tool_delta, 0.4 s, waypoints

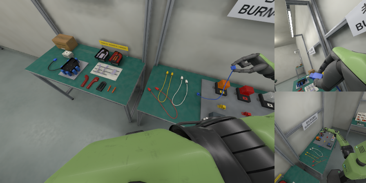R 479 329 324, -93 36 -5, -24 -49 84, 7, tips 17 31 124, 16 59 125, 6 45 63, -10 43 56. Base. Camera 734, 0 87 49, 100 0 0

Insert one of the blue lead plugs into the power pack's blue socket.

R500500500503490488493t501507498i501492498m500500500r500499501 B499500499
